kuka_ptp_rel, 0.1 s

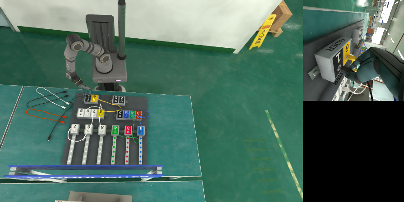R joints 63 34 -3 134 -112 -66 -50, 312 -148 66, 76 -3 -64, 7 100 3, 3, tips 13 28 104, 13 48 106, 6 38 52. Torso joints 584. Base. Camera 1035 86 1366, -44 20 -88, 14 98 15

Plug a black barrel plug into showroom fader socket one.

PTP_REL {A1 0.56, A2 -0.90, A3 0.57, A4 2.58, A5 4.70, A6 1.13, A7 -1.64}
GRIP(0.0)
SET_thumb({thumb_x 0.9, thumb_y 2.2, thumb_z -1.0})
SET_index({index_x 1.0, index_y -2.0, index_z -0.8})
